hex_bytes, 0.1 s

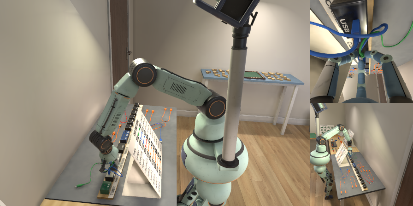R -186 783 981, 12 86 50, -75 -25 61, 20, tips 0 -17 147, 15 9 147, -17 10 147. Base. Camera 843, 2 41 91, 100 -4 0

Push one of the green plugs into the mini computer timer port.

8018067F9800800800FFF8008008007FF7FC7F38047F77F2800800800
